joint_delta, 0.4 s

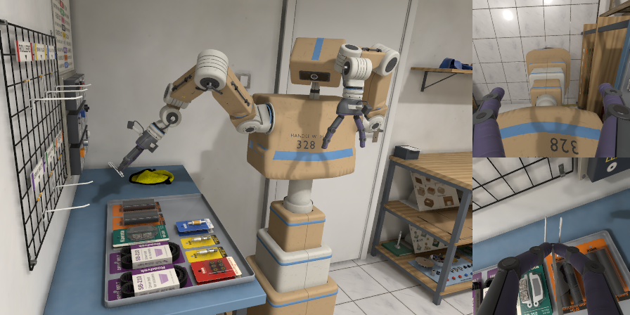R joints 136 34 73 133 55 -24 -66, 14 -716 207, -1 -67 -74, -93 28 -24, 0, tips 0 -6 146, 0 10 147. L joints 154 -18 -107 75 -64 66 -80, 281 -42 339, 0 0 -100, 0 -100 0, 126, tips 0 75 146, 0 -74 147. Torso joints 485. Base. Camera 1107 -736 566, -89 35 -28, 35 94 7

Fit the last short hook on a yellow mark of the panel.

R369489650503372194514500t500504498i500493497 L498500501501500498501500 T501 B500500500
